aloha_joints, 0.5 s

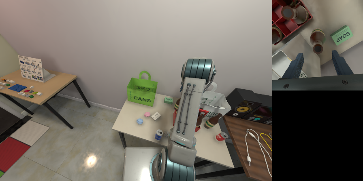R joints 15 40 -19 83 15 59 9, 581 -264 958, 0 1 -100, 72 69 0, 58. Torso joints 513. Base. Head 1 44. Camera 5 152 1529, 72 1 -69, 2 -100 0
[0.254, 0.702, -0.338, 1.453, 0.258, 1.032, 0.160, 0.53, 0.513, 0.000, 0.000, 0.000, 0.016, 0.767]

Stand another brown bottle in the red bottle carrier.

[0.248, 0.744, -0.349, 1.460, 0.287, 0.989, 0.140, 0.53, 0.512, 0.000, 0.000, 0.000, 0.016, 0.767]
